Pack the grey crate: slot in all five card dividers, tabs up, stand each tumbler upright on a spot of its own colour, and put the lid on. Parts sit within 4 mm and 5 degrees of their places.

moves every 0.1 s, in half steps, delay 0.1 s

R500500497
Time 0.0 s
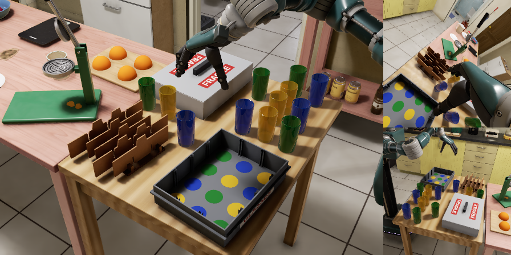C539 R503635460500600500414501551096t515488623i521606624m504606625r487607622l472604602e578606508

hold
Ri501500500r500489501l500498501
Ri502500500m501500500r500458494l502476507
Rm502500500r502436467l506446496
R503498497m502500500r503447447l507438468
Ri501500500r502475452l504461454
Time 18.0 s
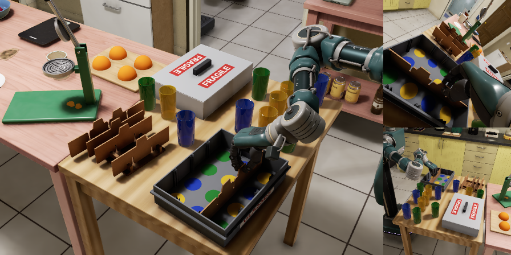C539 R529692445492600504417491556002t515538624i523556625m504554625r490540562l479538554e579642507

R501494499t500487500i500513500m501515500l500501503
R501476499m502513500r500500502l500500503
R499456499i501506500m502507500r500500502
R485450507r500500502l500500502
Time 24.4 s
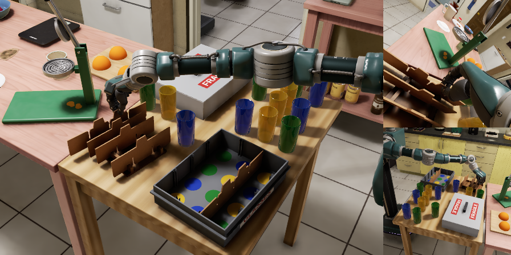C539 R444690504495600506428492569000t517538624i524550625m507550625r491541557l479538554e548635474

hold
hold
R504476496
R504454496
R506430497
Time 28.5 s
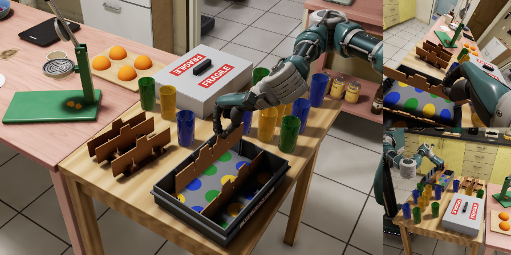C539 R516674457477597490429490570000t513539624i523550625m506551626r491541557l479538554e588633514

R503514500
R503510503
R503508500
R501508496503500497500
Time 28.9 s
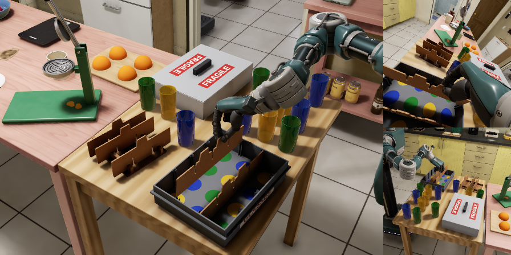C539 R516677457477597490429490570000t513539624i523550625m506551626r491541557l479538554e589635514

R498510493504500496500
R497510492506500494500
hold
hold
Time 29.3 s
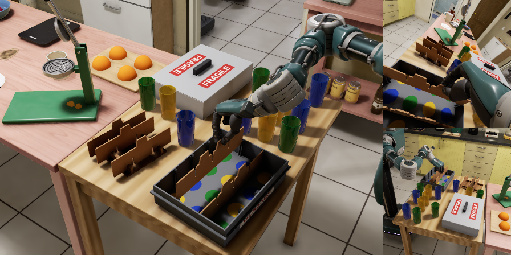C539 R516679457479598493429490570000t513539624i523550625m506551626r491541557l479538554e587636513

hold
hold
R500500497
R497500497
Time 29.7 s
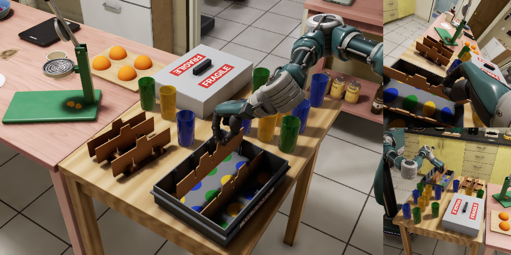C539 R516679457480598493429490569000t513539624i523550625m506551626r491541557l479538554e587636513

R496502499
hold
hold
R500500497
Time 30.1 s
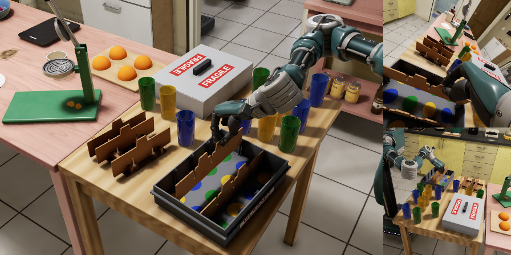C539 R515680457480598493429490569000t513539624i523550625m506551626r491541557l479538554e587636513

R500508497501500501500
R500518494
R501528496501500501500e501510499
R500534497e503510500
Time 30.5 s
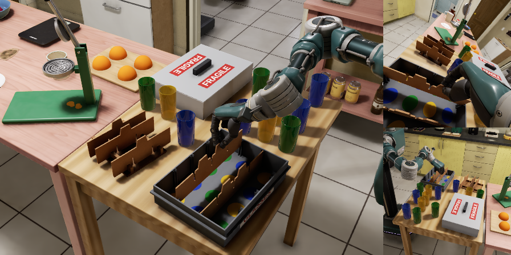C539 R515682457479598494429490569000t513539624i523550625m506551626r491541557l479538554e587637513

R500534497
R500534497
R500528497
R500520497
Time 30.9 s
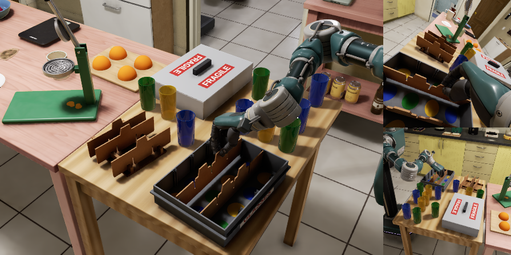C539 R515690457479598494429489569000t513539624i523550625m506551626r491541557l479538554e587640512

R500510497
hold
hold
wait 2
Rt503523490i497488495m499488494l499500500
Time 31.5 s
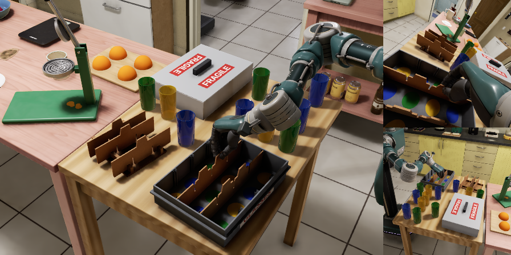C539 R515691457479598494429489569000t513539624i523550625m506551626r491541557l479538554e587642512

Rt501508497i499496498m500496498l500500501
Rt500499500i500501500m500501500l501500500
Rt500499500i500501500l501500500
R500500497t500499500i500502500m500502500
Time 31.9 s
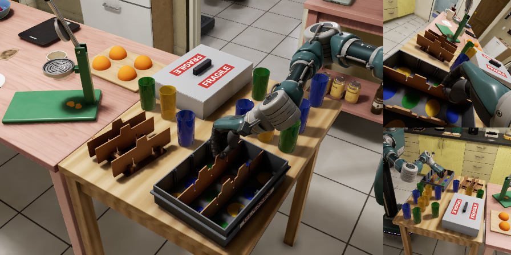C539 R515691457479598494429489569000t512537624i523551625m507551626r490541557l479538554e587642512

Rt500499500i500502500m500502500
Rt501495500i500507500m500507500r500500501l500500501
R500496497t502488500i501512500m499513499r500499504l500500502
R500476497t502486500i501515500m500515499l500501504
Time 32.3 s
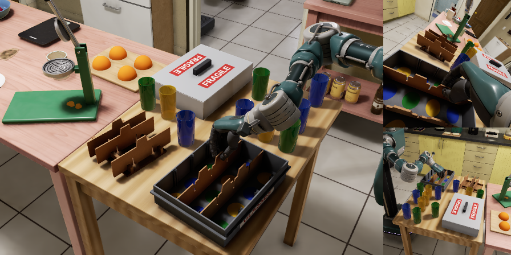C539 R515691456479598494429489569005t512535624i523554625m507555626r491541557l479538554e587642512

R499456499t502492500r500500506
R487452502501500499500t501498500i500506501l500501503
R469460506503500497500r499501503e482470496
R438472513504502496500r499500502e467472488
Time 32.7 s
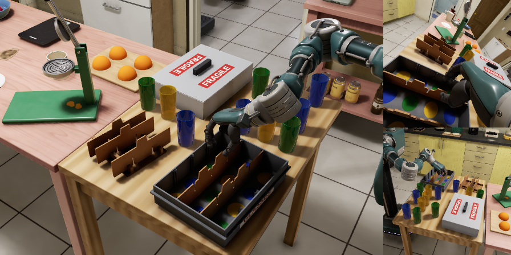C539 R514684457479598494429489569030t515523624i524568625m506569625r491540564l479539558e586638512

R413482522507502493500e456476480
R399492525507502490500e447486469
R397500526507502490500r500500501e447492466
R397504526507502493500e444492460
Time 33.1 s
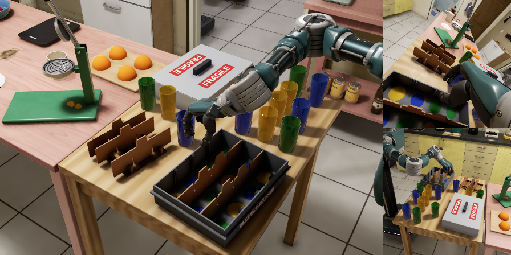C539 R498681462485599498429490570030t515524624i524569626m507570625r490540565l478539559e577634508

R397508526507504493500e441490454
R397508526507504493500
R400508526508502494500
R418508521508502494500
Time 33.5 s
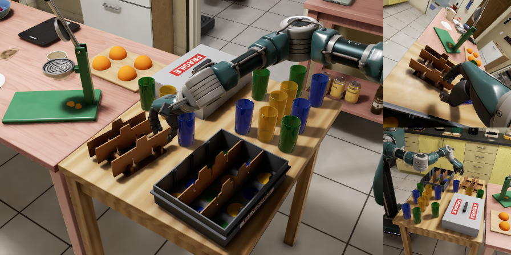C539 R476682468491600502430492571030t515524624i524569626m507570625r490540566l478539559e565632499

R441506515
R469504506
R490502502501500501500
R501500499
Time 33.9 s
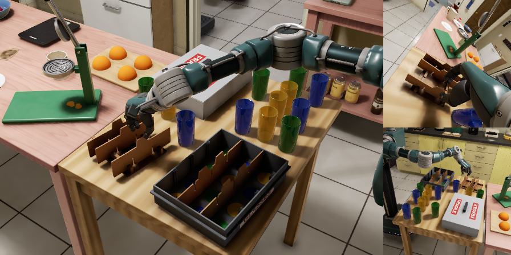C539 R463683472495600506430492571030t515524624i524569626m507570625r490540566l478539559e557632490

hold
hold
hold
R503514497501500499500t500504501i500494500m500495500
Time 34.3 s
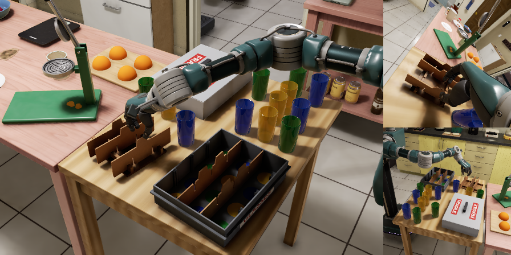C539 R463683472494600506430492571030t515524624i524569626m507570625r490540566l478539559e557632490

R506528497
R506536497t500504500i500494500m500495500
R503532497t500506500i500494500m500495500e499512496
R501518499t500506500i500494500m500495500
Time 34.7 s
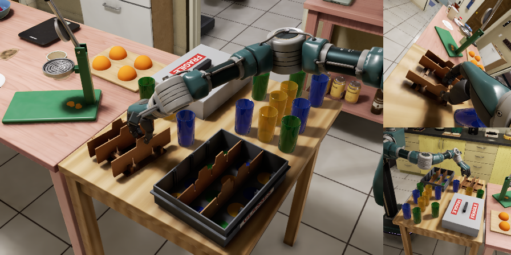C539 R464689472495600507430492571020t515528625i524563626m507564625r490540566l478539559e558635490

R500504497t500505500i500494500m500495500
Rt500506500i500493500m500495500
Rt500506500i500493500m500495500
Rt500506500m500494500
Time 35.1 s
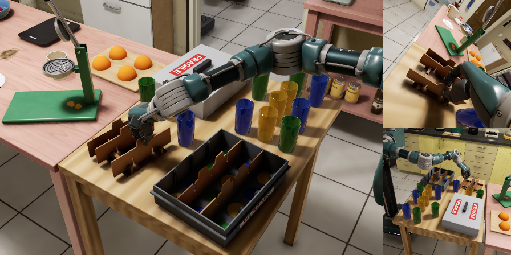C539 R464691472495600507430492571007t515535625i524555626m507558626r490540566l478539559e557635490

Rt500506500i500496499m500494500
Rt500502499i500496499m500497500
Rt501513495i498491497m499496497r500500499l500500499
Rt503525489i496486494m499491494r500500497l501500498
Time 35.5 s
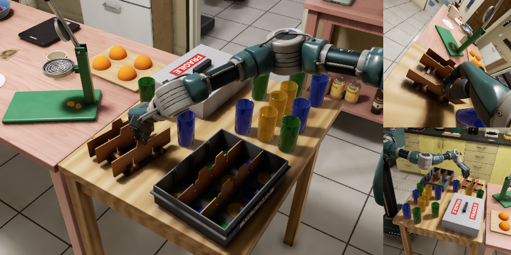C539 R464691472495600507430492571000t515538625i525552626m507553626r490540566l478539559e557635490

Rt504533483i494482491m499487491l501501497
Rt504532484m499488493r500500497
Ri494482492m498488493r500500497l501501497
hold
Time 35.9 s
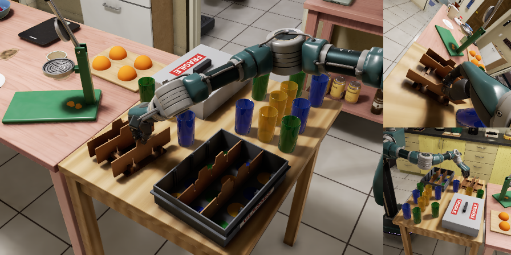C539 R464691472495600507431492571000t515540624i525551626m508552624r490540563l479540556e557635490

Rr500500497l500500498
R503498497i494481491r500501497l500500498
hold
Rr500501497l500501498
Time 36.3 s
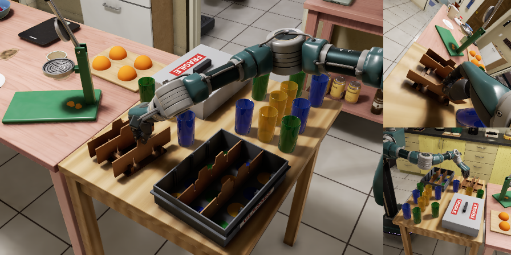C539 R464691472495600507430492571000t514540624i524551626m504552624r490541559l479540554e557635490

hold
hold
Rr500501499l502498502
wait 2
Rl501499501
hold
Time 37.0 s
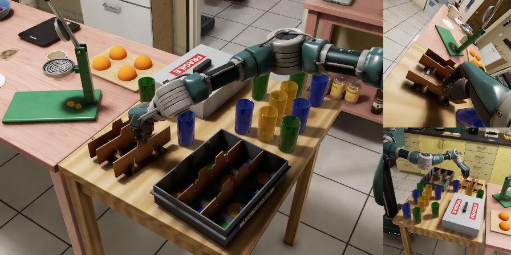C539 R464691472495600507430492571000t514540624i524551626m504552624r490542557l480539554e558635490

hold
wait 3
R500476497
R500454497
R501432499
